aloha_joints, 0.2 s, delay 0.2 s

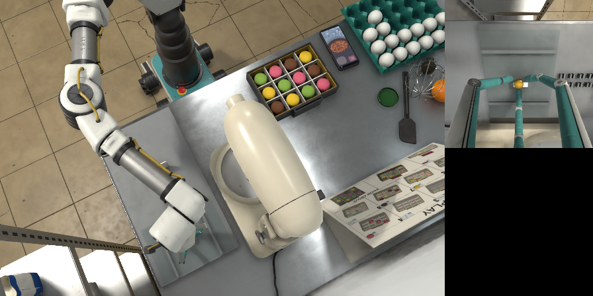R joints 106 27 -106 52 104 -88 -125, 768 -304 34, 0 0 -100, -85 53 0, 32, tips 0 -22 200, 20 11 200, -19 11 199. Torso joints 287. Base. Camera 895 -214 1189, -26 11 -96, 48 88 -3
[1.850, 0.473, -1.842, 0.908, 1.809, -1.534, -2.181, 0.18, 0.000, -0.022, 0.200, 0.020, 0.011, 0.200, -0.019, 0.011, 0.199, 0.287, 0.000, 0.000, 0.000]

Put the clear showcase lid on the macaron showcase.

[1.850, 0.474, -1.842, 0.909, 1.808, -1.534, -2.180, 0.12, 0.000, -0.016, 0.200, 0.015, 0.008, 0.200, -0.015, 0.009, 0.199, 0.287, 0.000, 0.000, 0.000]
